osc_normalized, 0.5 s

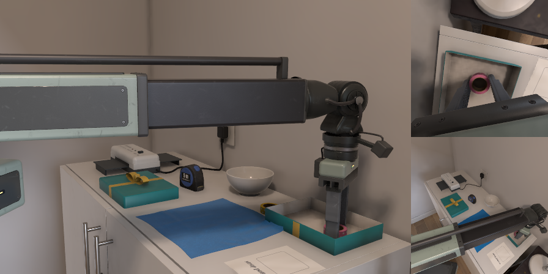R 723 384 19, 0 0 -100, -34 -94 0, 43. Camera 638 -398 330, -22 96 -17, 97 23 0

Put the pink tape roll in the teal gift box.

[0.000, 0.000, 0.000, 0.000, 0.000, 0.000, -0.16]
